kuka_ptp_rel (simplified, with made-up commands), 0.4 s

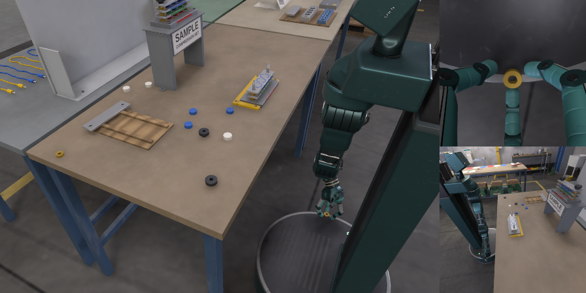R joints 86 17 38 -35 -88 -55, 31 -252 260, -2 21 -98, 92 -38 -10, 36, tips 0 -30 153, 22 13 152, -20 12 152. Torso joints 338. Base. Camera 62 763 1442, 35 -68 -65, -89 -45 -2

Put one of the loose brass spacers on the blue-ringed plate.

GRIP(13.1)
SET_thumb({thumb_x 0.0, thumb_y 8.7, thumb_z 0.0})
SET_index({index_x -6.5, index_y -3.4, index_z 0.3})
SET_middle({middle_x 3.9, middle_y -1.7, middle_z 0.0})
